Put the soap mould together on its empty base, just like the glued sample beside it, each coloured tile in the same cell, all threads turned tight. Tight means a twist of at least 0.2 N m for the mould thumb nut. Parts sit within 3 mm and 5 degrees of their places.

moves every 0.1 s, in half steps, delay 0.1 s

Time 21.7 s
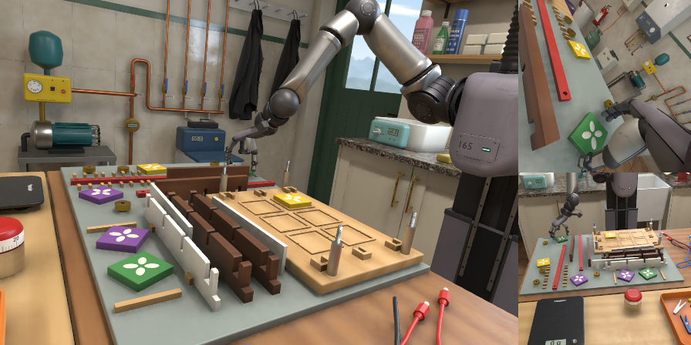C514 R492553479499600501415498553067t513500604i520579606m505579606r491534555e557451486

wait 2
R501506499
R501514499
R501520499
R501520499
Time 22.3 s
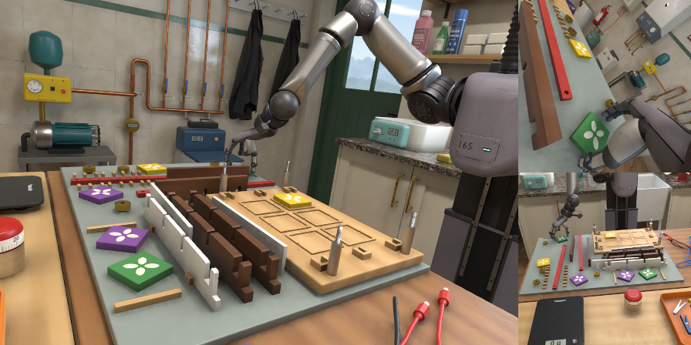C514 R492554479499600501415498553067t513500604i520579606m505579606r491534555e556452485

hold
R503504500
R503500500
hold
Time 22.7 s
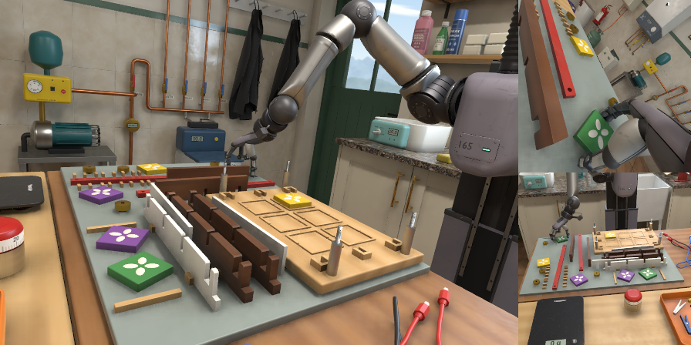C514 R492557479499600501415498553067t513500604i520579606m505579606r491534555e555454485

hold
Rt501509501i498493500m498493500
hold
R501498499t501507500
hold
